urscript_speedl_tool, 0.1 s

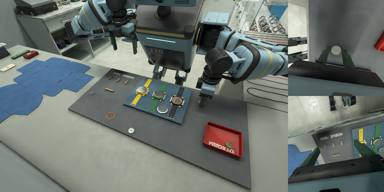R -115 313 647, 0 100 0, 89 0 -45, 110. L 244 465 412, 0 100 0, -43 0 -90, 41. Base. Camera 493, -4 71 70, 100 5 0

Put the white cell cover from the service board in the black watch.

speedl(in_tool([0.000, 0.000, 0.000, 0.00, 0.00, 0.00]), a=5) # right
rq_move(0) # right
speedl(in_tool([-0.005, 0.000, 0.013, 0.00, 0.00, 0.00]), a=5) # left
rq_move(160) # left
set_base([0.000, 0.000, 0.00])
